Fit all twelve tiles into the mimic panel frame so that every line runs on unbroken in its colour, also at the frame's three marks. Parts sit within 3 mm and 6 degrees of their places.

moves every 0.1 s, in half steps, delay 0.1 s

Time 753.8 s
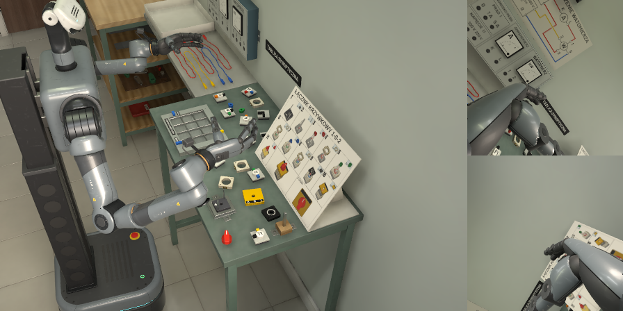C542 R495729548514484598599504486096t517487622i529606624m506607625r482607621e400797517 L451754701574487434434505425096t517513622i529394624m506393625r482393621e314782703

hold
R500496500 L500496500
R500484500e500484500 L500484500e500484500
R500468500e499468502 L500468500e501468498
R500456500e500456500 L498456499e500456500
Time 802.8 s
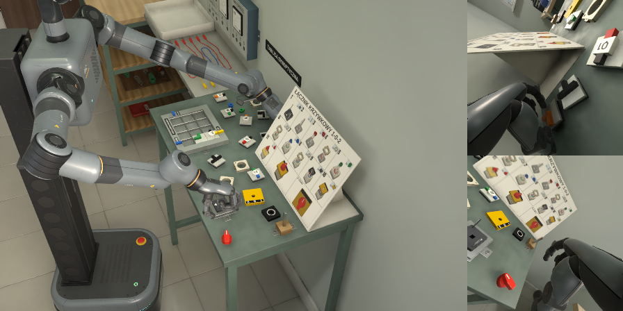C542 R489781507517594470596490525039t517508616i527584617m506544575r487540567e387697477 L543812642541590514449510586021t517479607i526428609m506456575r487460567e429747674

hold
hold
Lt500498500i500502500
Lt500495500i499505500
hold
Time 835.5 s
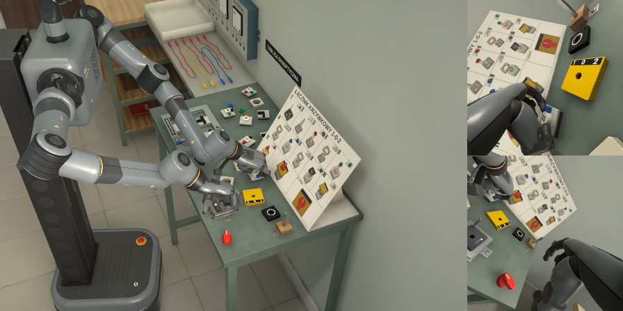C542 R489781507517594470596490525039t517508616i527584617m506544575r487540567e387697477 L516813581516591537402510520010t517473607i525437608m506456572r487460564e425748633

Lt501497500i500504499m500500497r500500497
Lt501498500m500500497r500500497
Lm500500497
Lt501498499i500505498m500500497r500500497
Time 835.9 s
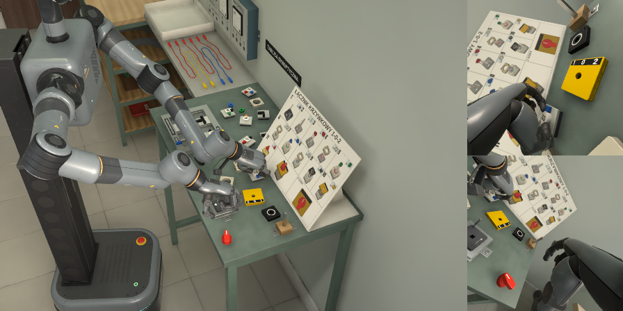C542 R489781507517594470596490525039t517508616i527584617m506544575r487540567e387697477 L516813581516591537402510520009t517473607i525437608m506456569r487460561e425748633

Lt501497499i500506498m500500497
L502494501t501496499m500500497r500499497
L499482502m500500497e510492520
L493464506500504500500t501498499i500504498e520492547
L483450512500512500500t500500499i500503499m500499499r500499500e523498570
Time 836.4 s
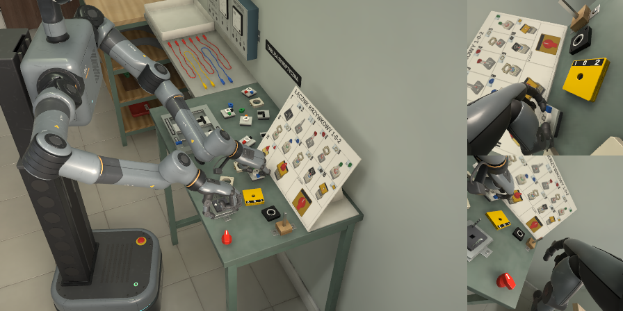C542 R489781507517594470596490525039t517508616i527584617m506544575r487540567e387697477 L516811581516591537402509519009t517473608i525437609m506456565r487459558e426747635

L468450522500522500500m500500501r500499501
L453460531500532500500t501499499i500504498
L446470537499536502500t501497499e489524609
L447478537499538502500i500505498m500499499r500500499
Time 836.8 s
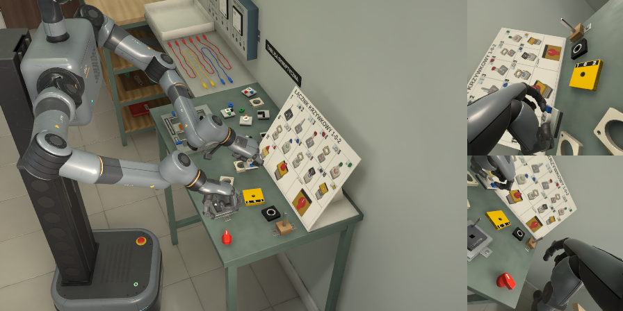C542 R489781507517594470596490525039t517508616i527584617m506544575r487540567e387697477 L508800586524591533408510538010t517473607i525437609m506456565r487458558e428750661

L448484536500538500500t501496499
L446486535502536501500t501496498i500506497
L446490537502536501500m500500499r500499499
L448492536500538500500t500495498i499507497
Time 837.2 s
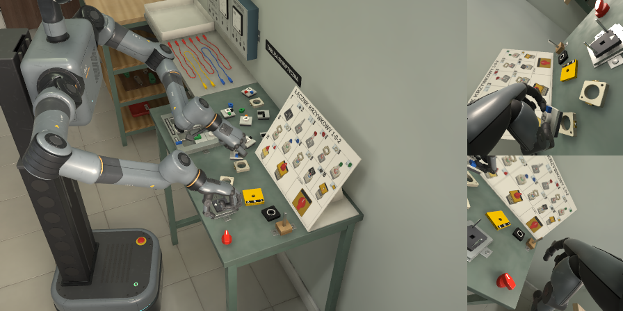C542 R489781507517594470596490525039t517508616i527584617m506544575r487540567e387697477 L498797593531591527420510559010t517473608i525437609m506455564r487458557e425751676

L448494536499538502500
L447496537501536503500
L447498537500536500500
L448500536500538500500e473460569
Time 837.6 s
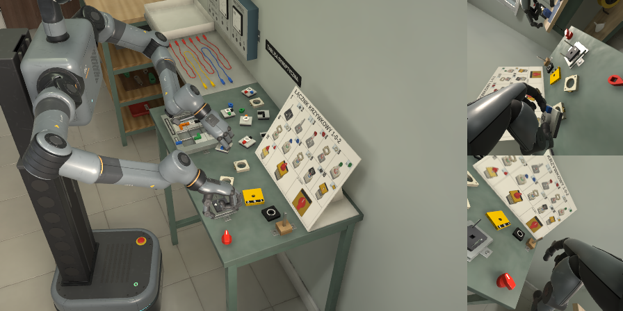C542 R489781507517594470596490525039t517508616i527584617m506544575r487540567e387697477 L487795600537591518439509579009t516472607i525438609m506455564r486457557e419748693

L448502536499538502500
L450500536499536502500
L450504536500536500500
L450504536500536500500
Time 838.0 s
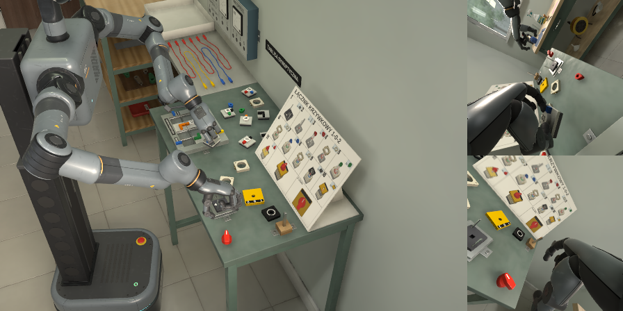C542 R489781507517594470596490525039t517508616i527584617m506544575r487540567e387697477 L476795607541591507463510592009t516472607i525438609m506455564r486457557e412739708

L450508536502538501500
L450508536502538501500
L450512536499536502500
L453516535499536502500
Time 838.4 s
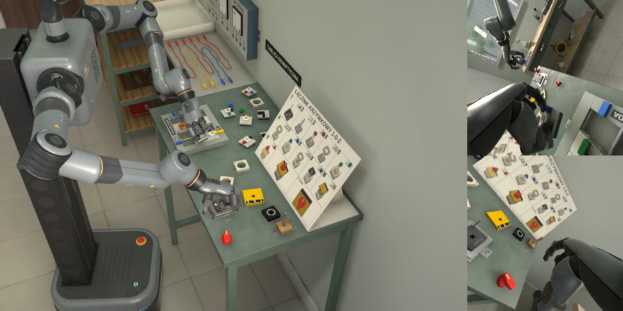C542 R489781507517594470596490525039t517508616i527584617m506544575r487540567e387697477 L464797615541591496490509599009t516472607i525438609m506455564r486457557e407727717

L462518531500532500500
L469520525500524500500
L479522517501516503500
L490520508501510503500t502496499i499506498
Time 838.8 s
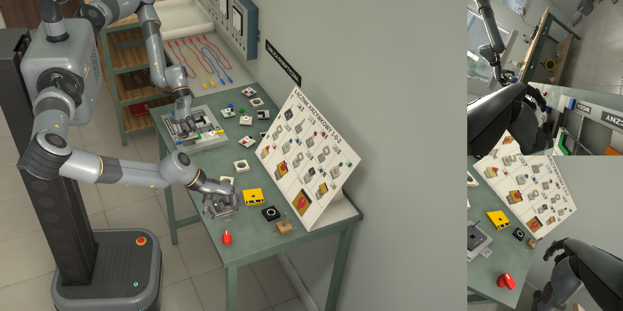C542 R489781507517594470596490525039t517508616i527584617m506544575r487540567e387697477 L455800621540591486513509599009t516472607i525438609m506455564r486457557e406715720

L497512503500504500500
Lt502499499i500504498
Li500504498m500500502r500501502
Lt501498499m500501503
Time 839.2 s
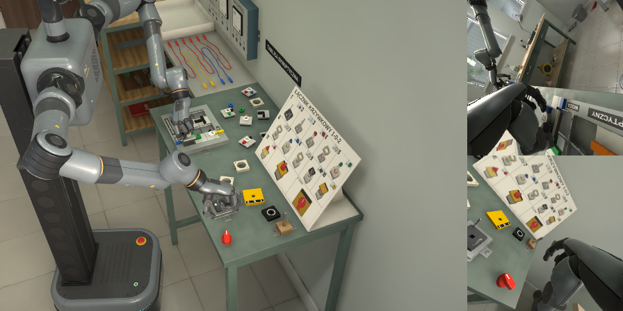C542 R489781507517594470596490525039t517508616i527584617m506544575r487540567e387697477 L454803622538591484517509598010t517473608i525438609m506455564r486457557e407713720

Lr500501502
L500506500499498502500
L500512500497496501500
L500516500497496501500
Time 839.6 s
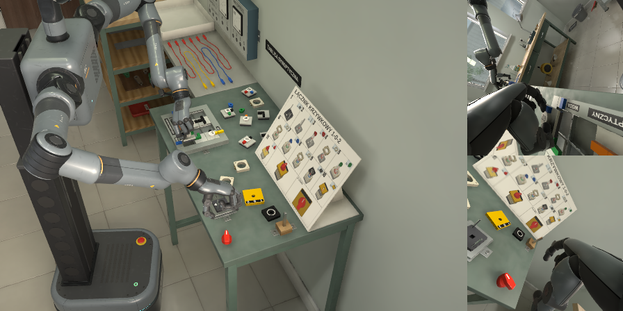C542 R489781507517594470596490525039t517508616i527584617m506544575r487540567e387697477 L454804622538591484517510598009t517473608i525437609m506456567r487458559e407713720

L499518502
L499518502
L500516500
L500514500
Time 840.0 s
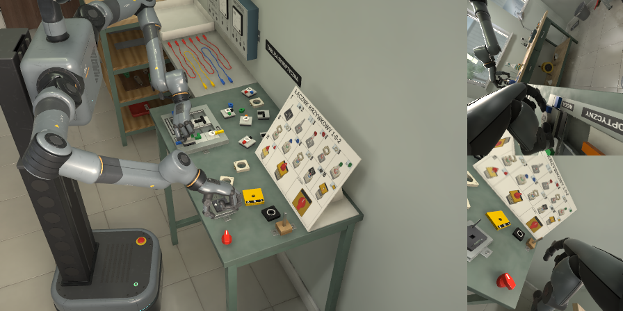C542 R489781507517594470596490525039t517508616i527584617m506544575r487540567e387697477 L454808622538591484515511598009t517473608i525437609m506456567r487458559e406718720

L500512500
L500512500
L500512500m500500501r500500501
L501510498t501497498i500505498
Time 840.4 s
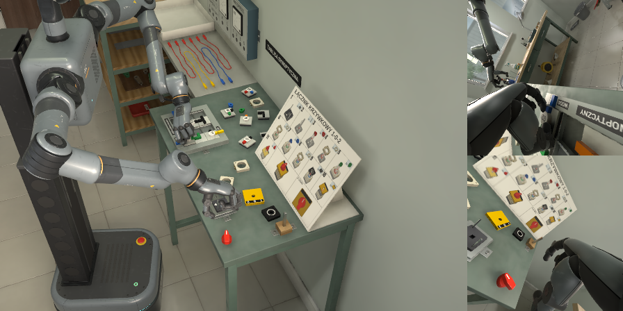C542 R489781507517594470596490525039t517508616i527584617m506544575r487540567e387697477 L453810623538591484515511598009t517473608i525438609m506456567r487458559e406720719

L501504498t501498499i500504499
hold
Lt501498499
Lm500500499
Lt500499500i500501500m500500499
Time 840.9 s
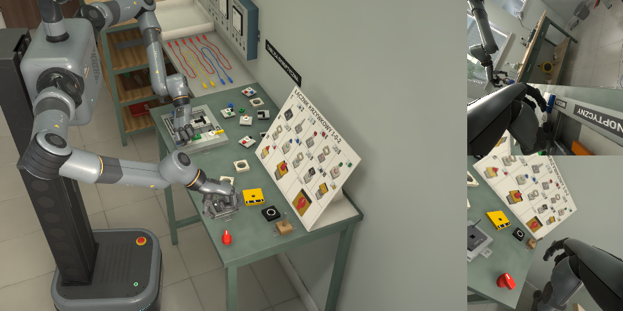C542 R489781507517594470596490525039t517508616i527584617m506544575r487540567e387697477 L454811622538591484515511598009t517473608i525437609m506456567r487458560e406721719

L500500500t500501500i500499500m500500501
Lt500502500m500500501
Lt500503500i500498500
Lt500503500i500497500
Lt500504500i500496500
hold
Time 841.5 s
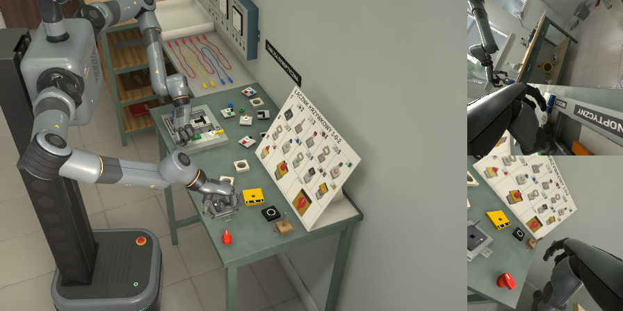C542 R489781507517594470596490525039t517508616i527584617m506544575r487540567e387697477 L454811622538591484515511598014t516476608i526435609m506456568r487458560e406721719

Lt501503500
Lt501502500
hold
L500498500
L500496500
L500488500t500499500i500499500m500500501r500500501
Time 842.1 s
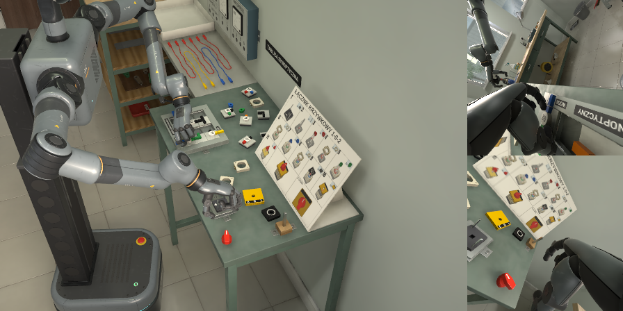C542 R489781507517594470596490525039t517508616i527584617m506544575r487540567e387697477 L454811622538591484515511598018t517479607i526432609m506456568r487458560e406720719

L503478499t500497500m500500504r500501504
L518466499500504500500m500500505r500501505
L535460501500510500500t500501500i500496500m500500505
L551468499500514500500t500508501i501491500r500501503
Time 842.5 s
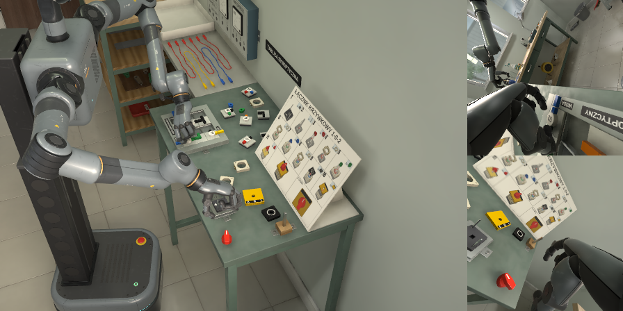C542 R489781507517594470596490525039t517508616i527584617m506544575r487540567e387697477 L456805622538591483517511598017t517477607i526431609m506456572r487459564e412710717

L562480500503514499500t500511504i501489503m500500502e583398426
L567486502503516499500e574412415
L578488503503520499500m500500501r500500501
L595490504503524499500e562454399
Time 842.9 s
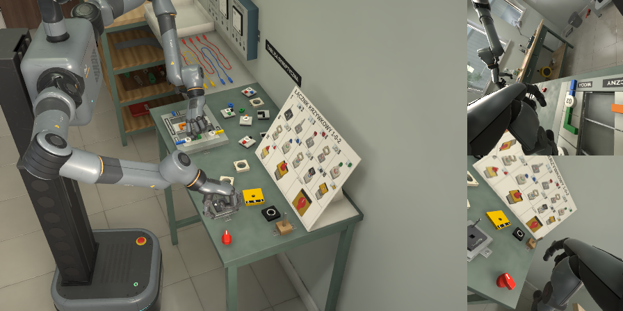C542 R489782507517594470596490525039t517508616i527584617m506544575r487540567e387697477 L469801622536591479529510595032t517487611i527420612m506456574r487460566e429691699

L605494502503526499500e551496413
L603500501503526499500e542534433
L598508502503526499500e535558443
L596512503501524498500e528578449
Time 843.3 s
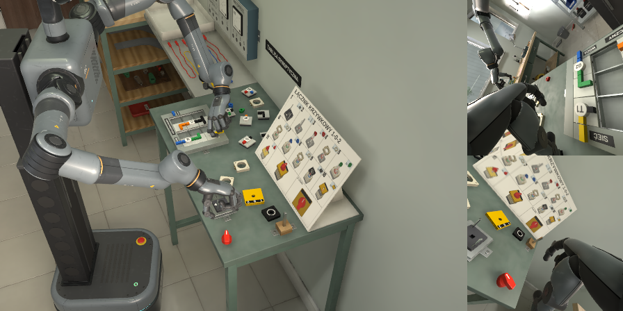C542 R489781507517594470596490525039t517508616i527584617m506544575r487540567e387697477 L489800622533591475545508589033t517488611i527420612m506456575r487460567e436692686

Re500502500 L583518501501520498500e519594454
L570524501501516498500e510604454
L547526502501510498500e503590460
L522524501501504498500e494558480
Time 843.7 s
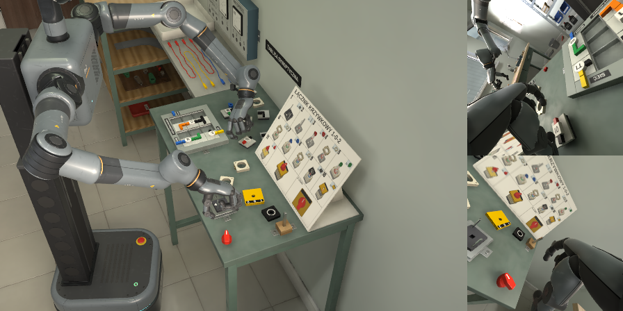C542 R489781507517594470596490525039t517508616i527584617m506544575r487540567e387697477 L506804622528591471559508580033t517488611i527420612m506456575r487460567e441712675

L506514501
hold
hold
hold
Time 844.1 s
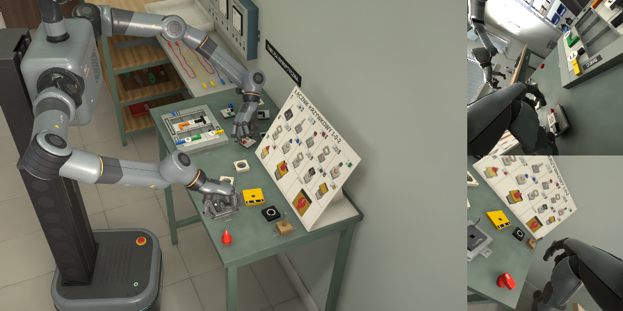C542 R489781507517594470596490525039t517508616i527584617m506544575r487540567e387697477 L509808622528591471560507579033t517488611i527420612m506456575r487460567e441720672

L502500501
hold
hold
L501504503
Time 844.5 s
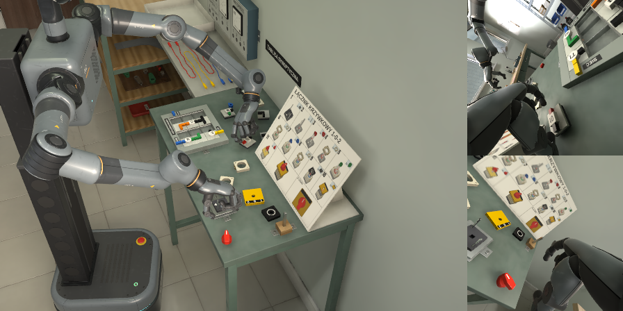C542 R489781507517594470596490525039t517508616i527584617m506544575r487540567e387697477 L509808623528591471560507579033t517488611i527420612m506456575r487460567e441720672

L501508503
L501514503
L501518503e493528497
L500516500e493528497
